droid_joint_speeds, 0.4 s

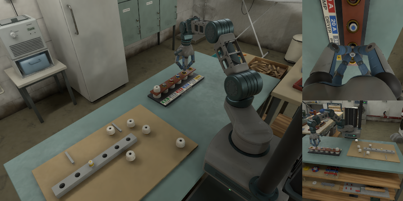R joints 44 -19 45 66 1 69 19, 624 -322 100, -1 0 -100, 71 -70 0, 15, tips 0 -17 156, 16 0 157, 0 17 157, -17 0 157. Torso joints 578. Base. Camera -38 634 771, 56 -53 -64, -72 -69 -4

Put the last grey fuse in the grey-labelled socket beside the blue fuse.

[0.00, 0.00, 0.07, 0.06, 0.00, -0.13, 0.01, 1.00, 0.000, 0.000, 0.000, 0.000, 0.000, 0.000, 0.000, 0.000, 0.000, 0.000, 0.000, 0.000, 0.000, 0.000, 0.000, 0.000]
